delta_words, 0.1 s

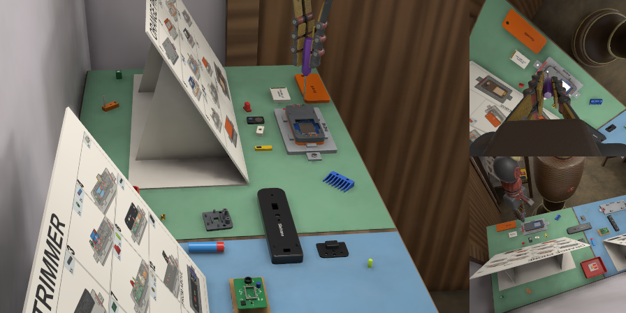R 145 489 1125, 0 100 0, 74 0 -67, 14. Base. Camera 1418, 1 53 85, 100 -2 0

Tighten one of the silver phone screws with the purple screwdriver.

R left 3 down 1 away 2 ccw 32 close 9 B500500500
